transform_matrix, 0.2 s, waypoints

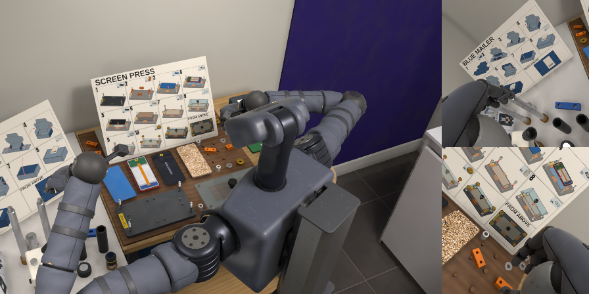R 441 -330 128, 0 0 -100, 98 -22 0, 19, tips 15 23 124, 15 69 125, 6 44 74, -10 40 67, -21 39 59. L 399 310 321, 0 0 -100, -100 0 0, 96, tips 15 12 123, 21 -106 124, 4 -106 125, -13 -107 122, -28 -104 102. Base. Camera -375 743 1311, 45 -57 -68, -74 -67 7
right matrix: 0.221 0.975 0.000 0.441 0.975 -0.221 0.002 -0.330 0.002 0.000 -1.000 0.128; gripper: 0.019; thumb: 0.015 0.023 0.124; index: 0.015 0.069 0.125; middle: 0.006 0.044 0.074; ring: -0.010 0.040 0.067; little: -0.021 0.039 0.059
left matrix: 0.000 -1.000 0.000 0.399 -1.000 0.000 -0.001 0.310 0.001 0.000 -1.000 0.321; gripper: 0.096; thumb: 0.015 0.012 0.123; index: 0.021 -0.106 0.124; middle: 0.004 -0.106 0.125; ring: -0.013 -0.107 0.122; little: -0.028 -0.104 0.102
base: 0.000 0.000 0.000

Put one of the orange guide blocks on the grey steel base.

right matrix: 0.288 0.958 -0.001 0.446 0.958 -0.288 0.002 -0.346 0.001 -0.001 -1.000 0.104; gripper: 0.016; thumb: 0.015 0.025 0.124; index: 0.015 0.066 0.125; middle: 0.006 0.044 0.075; ring: -0.010 0.040 0.066; little: -0.021 0.039 0.060
left matrix: 0.000 -1.000 0.000 0.400 -1.000 0.000 0.000 0.310 0.000 0.000 -1.000 0.321
